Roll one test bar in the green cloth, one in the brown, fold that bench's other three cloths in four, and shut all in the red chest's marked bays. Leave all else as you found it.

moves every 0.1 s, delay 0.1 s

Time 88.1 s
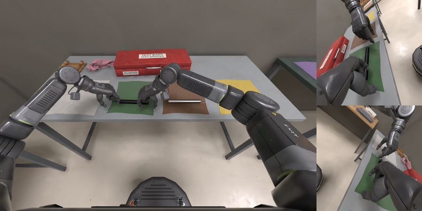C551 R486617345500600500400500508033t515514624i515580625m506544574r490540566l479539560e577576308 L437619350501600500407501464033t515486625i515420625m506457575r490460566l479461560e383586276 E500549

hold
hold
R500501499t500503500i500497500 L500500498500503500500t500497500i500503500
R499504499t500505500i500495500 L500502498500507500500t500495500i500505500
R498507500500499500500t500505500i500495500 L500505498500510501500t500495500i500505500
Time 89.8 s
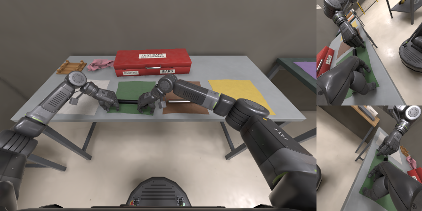C551 R483630345499600500400499507020t515522624i516571626m506543575r490540567l479539560e574583306 L436630349500600500400500496020t515477624i515429625m506457574r490460566l478461559e388589279 E500549

hold
Rt500500501i499500500
hold
Rt500502501i500497500 Lt500497500i500502500
R501501499t500505499i500494499m500500499r500500499l500500499 Lt501495500i501504500
Rt501513497i502486497m500500497r500500497l500500498 L502500499t501487498i502512498m500500497r500500498l501500498
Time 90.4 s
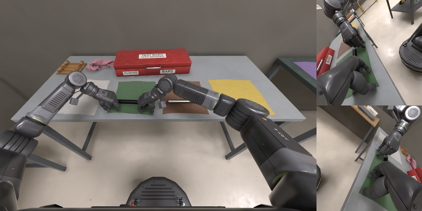C551 R483630346500600500400500507019t515523625i515570626m506543575r490540567l479539560e574583306 L436631349500600500400500496018t515476624i515429625m506457574r490460566l478461559e388589279 E500549

R500501499500499500500t501519495i502483495l501500497 Lt502481495i503519495r500500497
Ri502486496m500500497r500500497 Lt501481494i502519494m500500497r500500497l501499497
R499499499t501512497i501490497m500500497r500500497l501501497 L502499499t501487496i501512496m500500497r500500497
R499498499t499490504i498510504m500500503r500500503l500500502 L503498499m500500497r500500497l501500498
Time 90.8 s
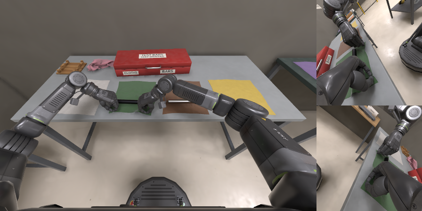C551 R483631345500600500400500506000t516541621i517553621m506543571r490540563l479539557e573583306 L436631349500600500400500496000t516460621i517446621m506457571r490460563l479460557e388589279 E500549

R499498499t499492503i498508503r500500503 L504498499t501491497i502509497m500500497r500500497l500500498
R498499499t500499501i500501501m500500501r500501501l500500501 L504498499t501489497i502510497m500500497r500500497l500500498
R498500499t500497501i500502501m500500501r500500501l500500501 L504499499t501489496i502511496m500500497l500500498
R498500499t500506499i500497499m500500499r500500499 L504499499t501488496i502512496m500500497r500499497l500499498
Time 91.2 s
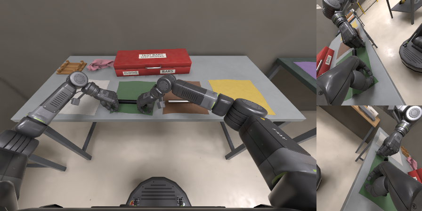C551 R482631345500600500400500506000t515536623i516558624m506543573r490541565l479540558e572583306 L437631349500600500400500496000t516459622i517445623m507456567r490460559l479460554e388590280 E500549

R498500499t501514496i501489496m500500497r500500497l500500498 L504499499t501487495i502513495m500500497l500499498
R498500499t502519493i503484493 L503499500i501513495m500499498
Ri502488495m500500497r500500497l501500497 Lt500486495i501514495m500499498r499499499l500499499
Ri502489496m500500497r500500497l501501498 L501499499m500499499l500499499
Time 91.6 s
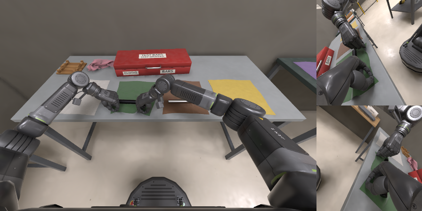C551 R481631345500600500400500506000t516543621i517553622m507543570r490540562l479540557e571583306 L438631349500600500400500496000t516460622i517446623m507456564r490459557l478459552e389590280 E500549

Rm500500497l501501498 Lt501485494i502514494r500498499
Rt502512495i502488495m500500497r500500497l500500498 L501499499t501483494i502515494
R500499499t502513495i502487495m500500497l500500498 L502499499
Rm500500497r500501498l500500498 Li502515493
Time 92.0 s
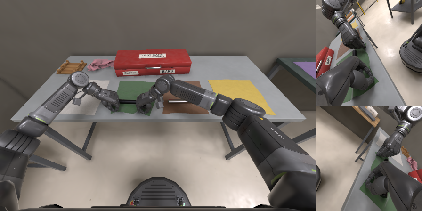C551 R480631345500600500400500506000t515544622i517553623m507544567r490540559l479540554e571583307 L438631349500600500400500496000t517460623i518446624m507455563r490457556l478458551e389590280 E500549

Rm500500497r500501498l500501498 Lt500482493i501516493
Rt502514494i503487494m500501498
Rt502515494r499501499l500501499
Ri502486494m500501499l500501499
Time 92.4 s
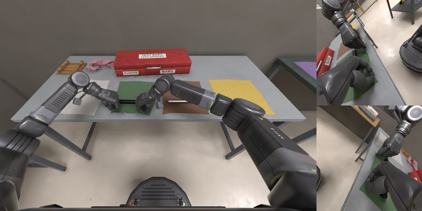C551 R480631345500600500400500506000t516543622i519553623m507544563r490541557l478541552e571583307 L439631349500600500400500496000t515455622i524450623m507455563r490457556l478458551e389590280 E500549

Rr499502499
hold
Li497506497
hold
